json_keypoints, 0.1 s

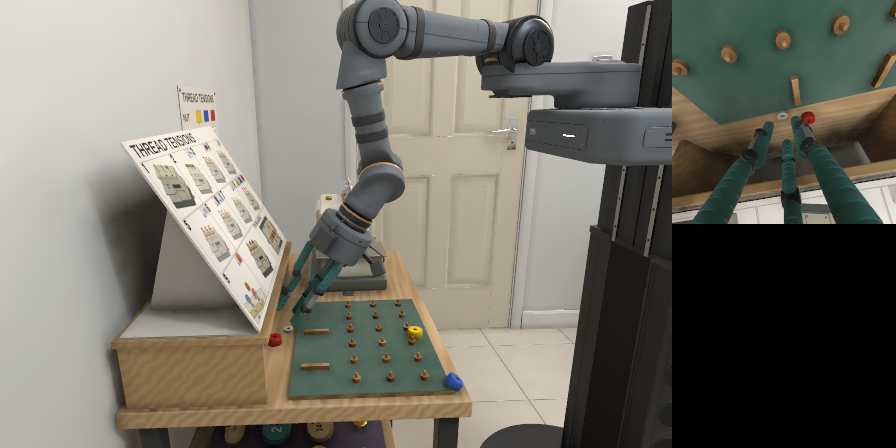R 635 86 45, 56 0 -83, -41 87 -28, 33. Base. Camera 561 832 413, -2 -96 -26, -100 2 -2
{"arm": {"points": [567.7, 86.8, 144.2, 645.5, 63.3, 52.0, 624.1, 109.1, 37.3]}, "base": [0.0, 0.0, 0.000]}

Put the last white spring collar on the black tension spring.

{"arm": {"points": [571.8, 85.3, 138.2, 649.9, 62.5, 46.0, 628.1, 108.1, 31.3]}}
